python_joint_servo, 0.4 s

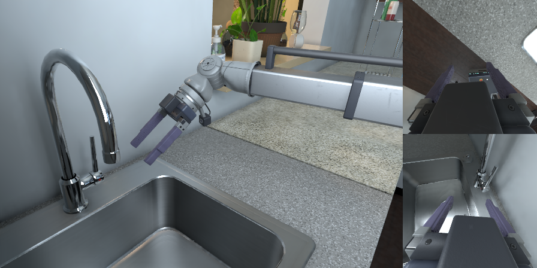R joints 35 165 165 47 -69 -70, 810 -505 127, 68 35 -64, 44 -90 -2, 80. L joints 0 154 189 0 -90 0, 793 170 43, 0 0 -100, 0 -100 0, 80. Torso joints 722. Camera 728 28 431, -8 -89 -45, -100 8 2
right.servo_j([0.612, 0.165, 0.165, 0.814, -1.210, -1.219])
right.gripper.move(0.080)
left.servo_j([0.000, 0.154, 0.189, -0.001, -1.571, 0.000])
left.gripper.move(0.080)
torso.move(0.722)

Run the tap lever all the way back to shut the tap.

finish()
